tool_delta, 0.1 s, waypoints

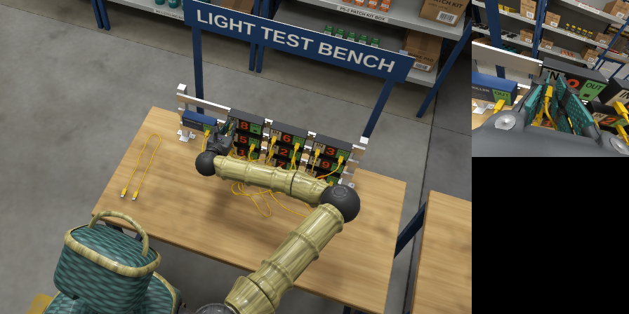R 24 1467 1071, 33 31 89, 94 1 -35, 15. Base. Camera 2591, 3 84 54, 100 -3 0

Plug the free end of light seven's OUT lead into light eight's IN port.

R502500506500502500491
